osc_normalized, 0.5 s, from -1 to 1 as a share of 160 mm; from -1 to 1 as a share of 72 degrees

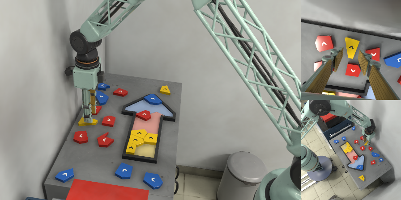R 792 -319 59, 0 0 -100, 5 -100 0, 51. Base. Camera 469 628 886, 6 -80 -60, -99 -14 8

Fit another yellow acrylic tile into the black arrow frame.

[0.007, -0.001, -0.139, 0.000, 0.000, 0.003, 0.42, 0.000, 0.000, 0.000]
